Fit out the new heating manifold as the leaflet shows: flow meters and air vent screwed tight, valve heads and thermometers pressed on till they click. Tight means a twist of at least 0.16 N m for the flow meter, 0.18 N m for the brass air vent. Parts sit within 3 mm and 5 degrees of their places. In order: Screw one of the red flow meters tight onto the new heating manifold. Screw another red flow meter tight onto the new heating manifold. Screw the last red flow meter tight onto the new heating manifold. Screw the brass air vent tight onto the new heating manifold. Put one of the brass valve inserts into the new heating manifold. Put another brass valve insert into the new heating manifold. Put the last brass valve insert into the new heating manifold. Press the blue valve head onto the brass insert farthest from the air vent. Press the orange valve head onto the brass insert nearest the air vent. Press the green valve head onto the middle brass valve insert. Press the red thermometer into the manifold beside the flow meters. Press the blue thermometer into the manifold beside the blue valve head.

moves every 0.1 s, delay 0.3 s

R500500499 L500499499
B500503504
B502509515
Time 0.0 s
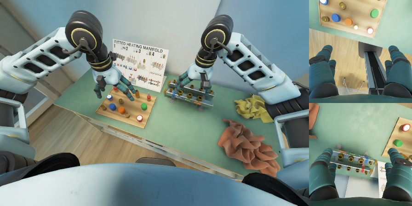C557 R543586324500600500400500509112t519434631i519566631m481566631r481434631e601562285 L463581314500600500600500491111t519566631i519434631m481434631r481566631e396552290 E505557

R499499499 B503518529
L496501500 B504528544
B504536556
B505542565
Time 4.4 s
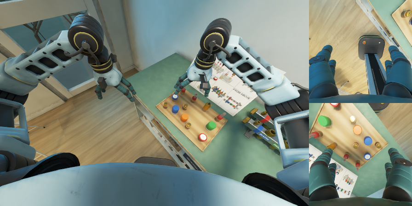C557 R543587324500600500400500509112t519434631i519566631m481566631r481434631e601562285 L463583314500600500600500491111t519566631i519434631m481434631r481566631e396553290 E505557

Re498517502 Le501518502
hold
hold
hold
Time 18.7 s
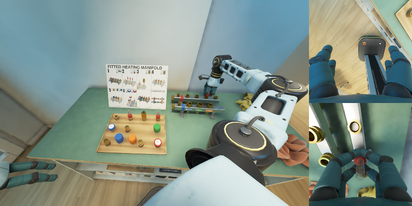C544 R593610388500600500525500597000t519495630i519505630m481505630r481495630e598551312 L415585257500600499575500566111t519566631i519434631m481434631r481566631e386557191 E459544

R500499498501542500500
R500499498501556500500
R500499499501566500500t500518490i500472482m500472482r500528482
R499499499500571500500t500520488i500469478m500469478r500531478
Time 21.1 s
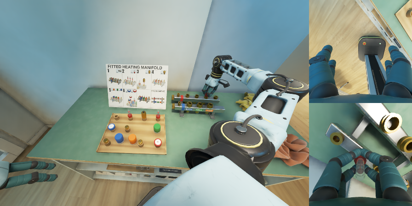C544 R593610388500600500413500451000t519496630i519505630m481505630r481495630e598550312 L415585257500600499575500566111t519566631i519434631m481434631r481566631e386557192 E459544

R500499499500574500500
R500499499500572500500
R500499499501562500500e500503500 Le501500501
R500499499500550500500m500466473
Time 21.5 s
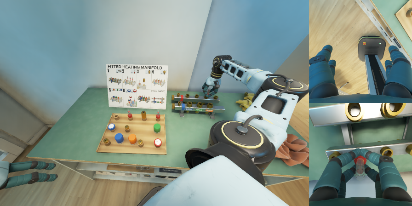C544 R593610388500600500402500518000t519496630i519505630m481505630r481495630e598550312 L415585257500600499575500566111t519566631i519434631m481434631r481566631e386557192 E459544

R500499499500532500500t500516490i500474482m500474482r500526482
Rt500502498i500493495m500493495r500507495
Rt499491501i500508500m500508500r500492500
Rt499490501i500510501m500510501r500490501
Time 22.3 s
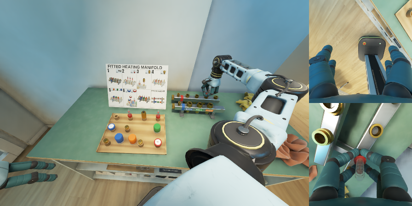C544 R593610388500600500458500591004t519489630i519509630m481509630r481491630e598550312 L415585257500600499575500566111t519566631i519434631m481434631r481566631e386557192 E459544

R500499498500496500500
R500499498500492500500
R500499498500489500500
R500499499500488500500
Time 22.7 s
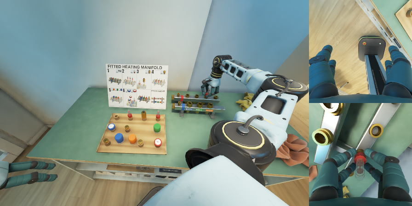C544 R593609388500600500458500591015t518485631i519516631m481515631r481484631e598550312 L415585257500600499575500566111t519566631i519434631m481434631r481566631e386557192 E459544

R500499499500488500500
R500499499500485500500
R500499499500469500500
R500499499500450500500
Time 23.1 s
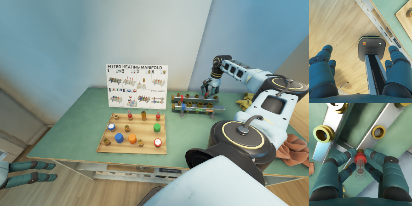C544 R593609388500600500450500586014t518485632i519515631m481515631r481485631e598550312 L415585257500600499575500566111t519566631i519434631m481434631r481566631e386557192 E459544

R500499499500435500500
R500499498500428500500
R499499498500426500500
R499498499500425500500
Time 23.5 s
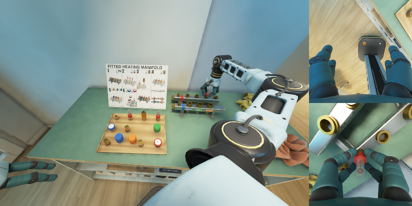C544 R593609388500600500427500568014t518485632i519515631m481515631r481485631e598550312 L415585257500600499575500566111t519566631i519434631m481434631r481566631e386557192 E459544

R500499499500425500500e501502501
R500499499500425500500
R500499499500425500500
R500499499500425500500
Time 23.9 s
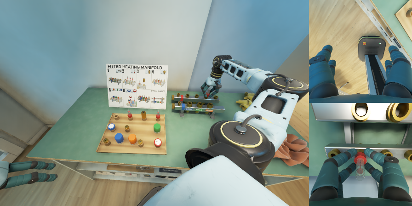C544 R593609388500600500400500496014t518485632i519515631m481515631r481485631e598550312 L415585257500600499575500566111t519566631i519434631m481434631r481566631e386557192 E459544

R500499498500425500500
R500499498500424500500
R500499498500424500500e501501500
R500498499500424500500
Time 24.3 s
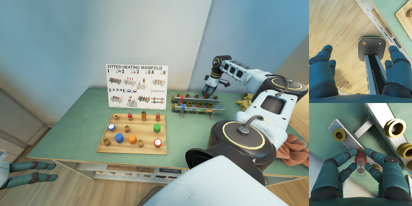C544 R593610388500600500427500431014t518485632i519515631m481515631r481485631e598550312 L415586257500600500575500566111t519566631i519434631m481434631r481566631e386557191 E459544

R500498499500425500500
R500499499500425500500
R499499499500425500500
R500499499500425500500e501502500
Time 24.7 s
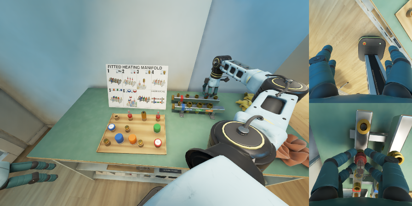C544 R593610388500600500501500400014t518485632i519515631m481515631r481485631e598550312 L415586257500600499575500566111t519566631i519434631m481434631r481566631e386557191 E459544

R500499499500425500500
R500499499500425500500
R500499498500425500500
R500499498500424500500
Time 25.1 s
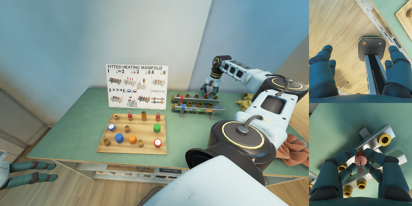C544 R593610388501600500581499441014t518485632i519515631m481515631r481485631e598550312 L415586257500600499575500566111t519566631i519434631m481434631r481566631e386557191 E459544

R500498498500424500500
R500498499499425500500
R500499499499425500500e500503502
R500499499499427500500t500506500i500494500m500495500r500505500
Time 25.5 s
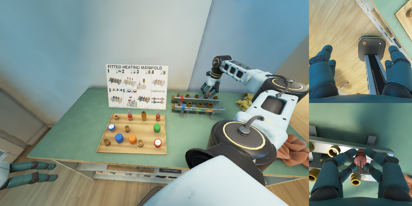C544 R593610388501600500598499519014t518485632i519515631m481515631r481485631e598550312 L415586257500600499575500566111t519566631i519434631m481434631r481566631e386557191 E459544

R500499499500436500500
R500499499500449500500t500506499
R500499499500467500500t500506499i500494499m500495500r500505500
Rt500505500i500494500m500495500r500505500
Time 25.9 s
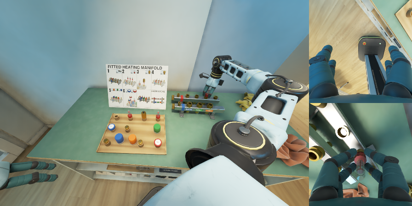C544 R593610388501600500553500585013t518486632i519515631m481514631r481485631e598551312 L415586257500600499575500566111t519566631i519434631m481434631r481566631e386557191 E459544

Rm500495500r500505500
Rt500504498i500494497m500494497r500507497
Rt500513492i500480488m500480489r500520489
Rt500518488i500472481m500473482r500528482
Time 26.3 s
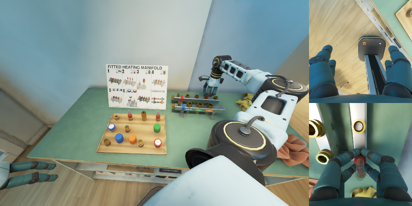C544 R593610388501600500511500599000t519493631i519508631m481509631r481490631e598551312 L415586257500600499575500566111t519566631i519434631m481434631r481566631e386557191 E459544

R500498498500502500500t500519489i500472482m500473483r500528483
R500498498500511500500r500526484
R500498498500524500500
R500498498500543500500
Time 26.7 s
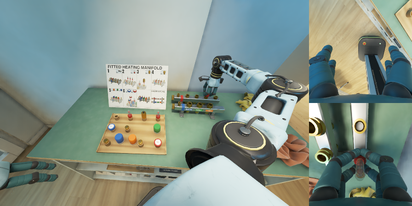C544 R593610388501600500509500600000t519495630i519506631m481505630r481494630e598551312 L415586257500600499575500566111t519566631i519434631m481434631r481566631e386557191 E459544

R499498499501558500500
R499498499501569500500t499519489i500471481m500473482r500527482
R499498499501573500500t499521488i500468478m500470479r500530479e501502500
R499498498501575500500t499523485i500465474m500467475r500533475
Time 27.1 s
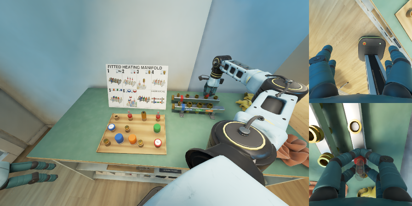C544 R593610388501600500524500597000t519495630i519506630m481505630r481495630e598551312 L415586257500600499575500566111t519566631i519434631m481434631r481566631e386557191 E459544

R499498499501575500500t499524485i500464472m500466474r500534474
R499498499501575500500
R500498499501575500500
R500498499500575500500
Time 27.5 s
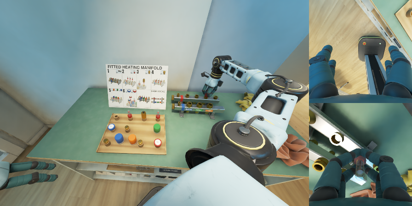C544 R593610388500600500582500557000t519496630i519505630m481505630r481495630e598551312 L415586257500600499575500566111t519566631i519434631m481434631r481566631e386557191 E459544

R500498499500576500500
R499498499500576500500e500502501
R499498499501576500500
R499498499501575500500
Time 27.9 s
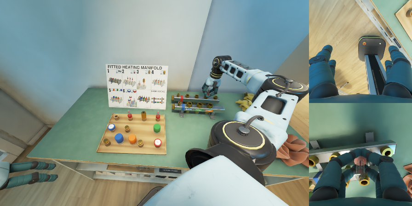C544 R593610388500600500595500469000t519496630i519505630m481505630r481495630e598550312 L415586257500600499575500566111t519566631i519434631m481434631r481566631e386557191 E459544

R500498499501575500500
R500498499500575500500
R500498499500576500500
R500498499500576500500e500502503
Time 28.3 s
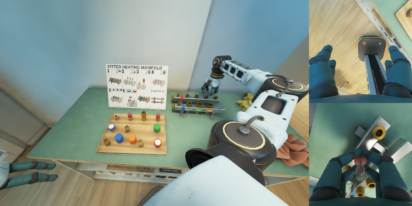C544 R593610388500600500541500409000t519496630i519505630m481505630r481495630e598550312 L415585257500600499575500566111t519566631i519434631m481434631r481566631e386557191 E459544

R500498499500576500500
R500498499500575500500
R500498499500575500500
R500498499500575500500
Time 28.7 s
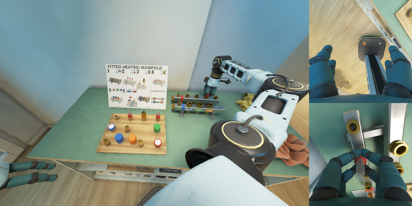C544 R593610388500600500461500408000t519496630i519505630m481505630r481495630e598550312 L415586257500600499575500566111t519566631i519434631m481434631r481566631e386557191 E459544

R500498499500576500500
R500498499500576500500
R500498499500576500500e500502501
R500498499500575500500
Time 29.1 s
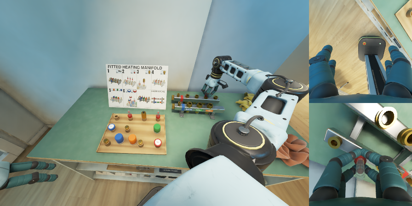C544 R593610388500600500406500465000t519496630i519505630m481505630r481495630e598550312 L415586257500600499575500566111t519566631i519434631m481434631r481566631e386557191 E459544

R500498499500573500500
R500498499500564500500
R500498499500551500500t500524485i500465473
R500498499501533500500t500516490i500473482m500475483r500525483
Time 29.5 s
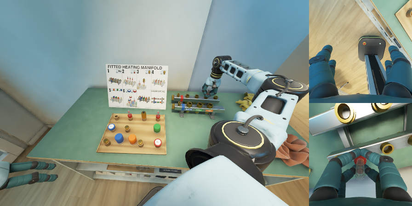C544 R593610388500600500411500545000t519496630i519505630m481505630r481495630e598550312 L415586257500600499575500566111t519566631i519434631m481434631r481566631e386557191 E459544

Rt500502498i500492495m500494496r500507496
Rt499491501i500508500m500508501r500492501
R500498498500502500500t499490501i500509500m500510501r500491501
Ri500509501r500491501
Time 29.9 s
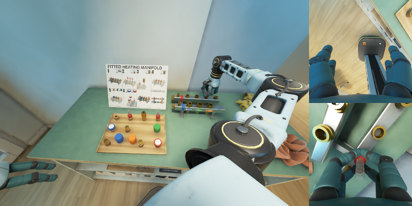C544 R593610388500600500450500586000t519496630i519505630m481505630r481495630e598550312 L415585257500600499575500566111t519566631i519434631m481434631r481566631e386557191 E459544

Rt500494501i500507501r500492501
Rt500498501i500503501r500496501
Rr500499500
R500499499500496500500
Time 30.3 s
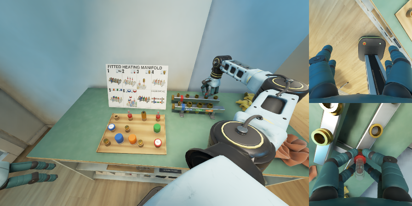C544 R593610388500600500458500591010t518487631i519512630m481513630r481488631e598550312 L415585257500600499575500566111t519566631i519434631m481434631r481566631e386557191 E459544

R500499499500492500500t500501500
R500499499500489500500
R500499499500488500500
R500499499500488499500
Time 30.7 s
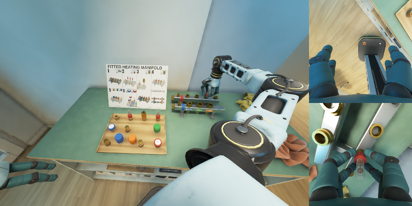C544 R593610388500600500458500591015t519484631i519515631m481515631r481484631e598550312 L415585257500600499575500566111t519566631i519434631m481434631r481566631e386557191 E459544

R500499499500485499500
R499499498500469500500
R499499498500450500500
R500499499500435500500e501503501
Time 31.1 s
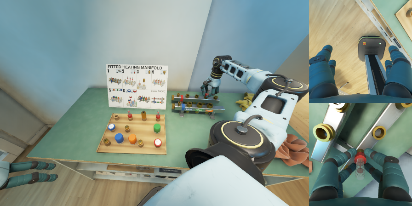C544 R593610388500600500447500585014t519485631i519515631m481515631r481485631e598550312 L415585257500600499575500566111t519566631i519434631m481434631r481566631e386557191 E459544

R500499499500428500500
R500499499500426500500
R500499499500425500500
R500499499500425500500
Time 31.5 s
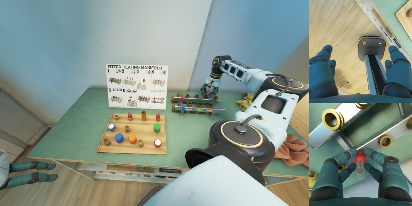C544 R593610388500600500421500562014t519485631i519515631m481515631r481485631e598550312 L415585257500600499575500566111t519566631i519434631m481434631r481566631e386557191 E459544

R500499498500425500500
R500499498500425500500
R500498499500425500500e500502501
R500499499500425500500
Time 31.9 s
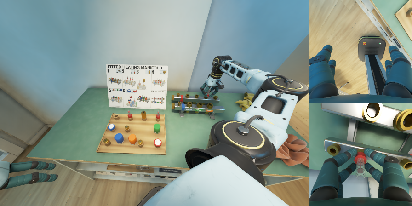C544 R593610388500600500403500476014t519485631i519515631m481515631r481485631e598550312 L415586257500600499575500566111t519566631i519434631m481434631r481566631e386557191 E459544

R500499499500425499500
R499499499500424500500
R499499499500424500500
R499499499500424500500
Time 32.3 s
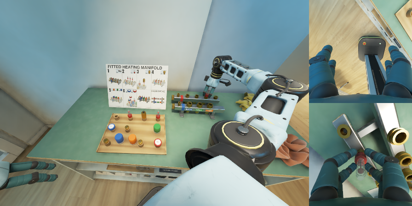C544 R593610388500600500452500413014t519485631i519515631m481515631r481485631e598550312 L415585257500600499575500566111t519566631i519434631m481434631r481566631e386557192 E459544

R500499498500425500500
R500499498500425500500e501502500
R500498498500425500500
R500498499500425500500
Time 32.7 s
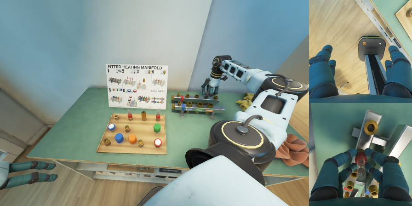C544 R593610388500600500532500405014t519485631i519515631m481515631r481485631e598550312 L415585257500600499575500566111t519566631i519434631m481434631r481566631e386557191 E459544

R500499499500425500500
R500499499500425500500
R500499499500425500500
R500499499500424500500e500502501
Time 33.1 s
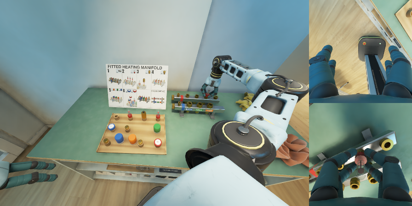C544 R593610388500600500586500449014t519485631i519515631m481515631r481485631e598550312 L415585257500600499575500566111t519566631i519434631m481434631r481566631e386557191 E459544

R500499498500424500500
R500499499500425500500
R500499499499427500500t500506499i500494499m500496500r500505500
R500499499499436500500i500494499
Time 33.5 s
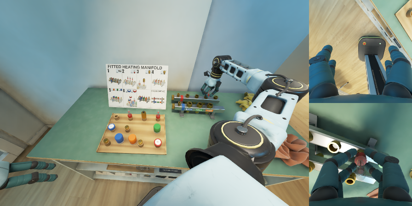C544 R593610388501600500592499538014t519485631i519515631m481515631r481485631e598550312 L415585257500600499575500566111t519566631i519434631m481434631r481566631e386557191 E459544

R500499498499449500500t500506500i500495500
R500499499500467500500t500504500i500496500m500496500r500505500
Rt500504500i500496500m500496500r500505500
Rt500504500i500495500m500496500r500502500
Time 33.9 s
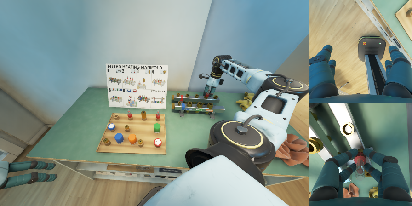C544 R593609388501600500537500593007t519489631i519512631m481513631r481488631e598550312 L415585257500600499575500566111t519566631i519434631m481434631r481566631e386557192 E459544

Rm500496500r500499500
Ri500496500m500495500
Rt500505498i500493497m500494498r500508497
Rt500516492i500478488m500479489r500524488
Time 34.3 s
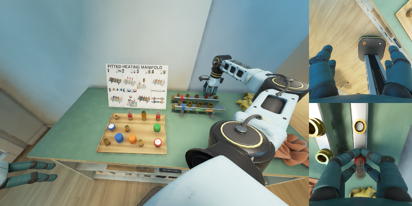C544 R593609388501600500510500600000t519493631i519508631m481509631r481491632e598550312 L415585257500600500575500566111t519566631i519434631m481434631r481566631e386557192 E459544

Rt500525485i500466476m500468477r500536477
R500499498t500525484i500466475m500468476r500534476
Rt499519489i500473482m500475483r500526483
Rm500475484
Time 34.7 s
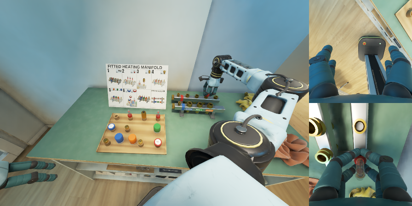C544 R593609388501600500509500600000t519495631i519506631m481505631r481494630e598550312 L415585257500600499575500566111t519566631i519434631m481434631r481566631e386557192 E459544

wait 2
R500499499500511500500
R500499499500525500500
R500499499500544500500
R500499499501558500500
R500499499501568500500t500520488i500471480m500473482r500527482
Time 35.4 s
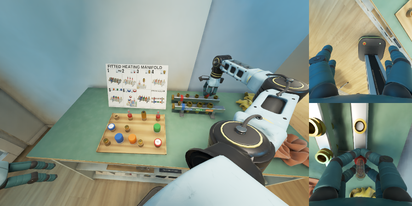C544 R593610388501600500512500599000t519496631i519506631m481505630r481495630e598550312 L415585257500600499575500566111t519566631i519434631m481434631r481566631e386557192 E459544

R500499499501573500500t500522486i500468477m500470478r500531478
R500499499501575500500t499524484i500465473m500468475r500533475
R500499499501575500500t499525483i500464471m500466473r500535473
R500499499501575500500e501502499
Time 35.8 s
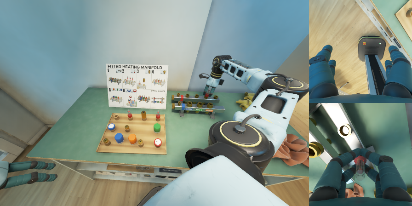C544 R593610388501600500554500584000t519496631i519506631m481505630r481495630e598549312 L415585257500600499575500566111t519566631i519434631m481434631r481566631e386557192 E459544

R500499499500575500500i500464472
R500499499500576500500
R500499499500576500500
R500499499501575500500
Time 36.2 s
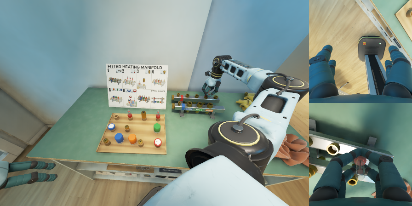C544 R593610388500600500600500509000t519496630i519505631m481505630r481495630e598549312 L415585257500600499575500566111t519566631i519434631m481434631r481566631e386557192 E459544

R500499499501575500500
R500499499501575500500
R500499499500576500500
R500499499500576500500e500503502
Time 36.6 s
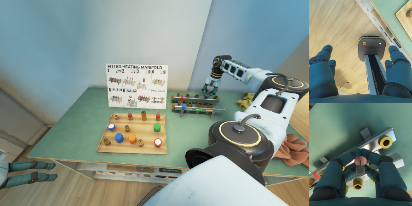C544 R593610388500600500581500441000t519496630i519505631m481505630r481495630e598549312 L415585257500600499575500566111t519566631i519434631m481434631r481566631e386557192 E459544

R500499499500576500500
R500499499500575500500
R500499499500575500500
R501499499500575500500
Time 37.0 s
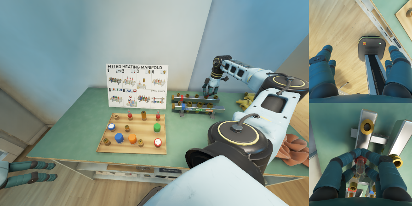C544 R593610388500600500502500400000t519496630i519505631m481505630r481495630e598549312 L415585257500600499575500566111t519566631i519434631m481434631r481566631e386557192 E459544

R501499499500575500500
R501499499500575500500
R500499499500576500500
R500499499500576500500e500503501
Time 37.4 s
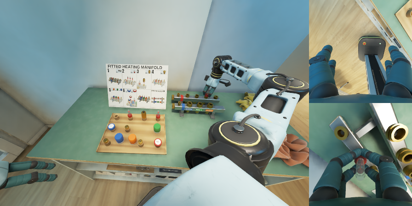C544 R593610388500600500435500424000t519496630i519506631m481505630r481495630e598549312 L415585257500600499575500566111t519566631i519434631m481434631r481566631e386557192 E459544

R500499499500576500500
R500499499500575500500
R500499499500573500500
R500499499500564500500
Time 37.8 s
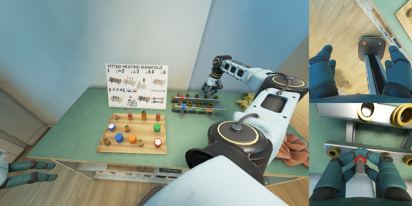C544 R593610388500600500400500506000t519496630i519505631m481505630r481495630e598549312 L415585257500600499575500566111t519566631i519434631m481434631r481566631e386557192 E459544

R500499499500551500500t499524484i500465472m500467474r500534474
R500499498500533500500t499517490i500473482m500475483r500525483
Rt499502497i500492494m500494495r500506495
Rt499490501i500507500m500508501r500492501
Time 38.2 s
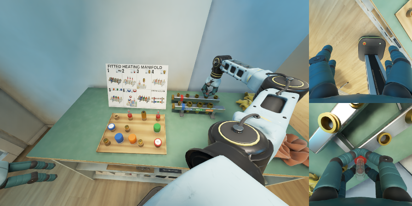C544 R593610388500600500434500575000t519496630i519505631m481505630r481495630e598549312 L415585257500600499575500566111t519566631i519434631m481434631r481566631e386557192 E459544

Rt500490501i500509500m500509501r500490501
Ri500509501r500490502
Rt500495500i500508501r500491501
R500499499t500498500i500504501r500496501
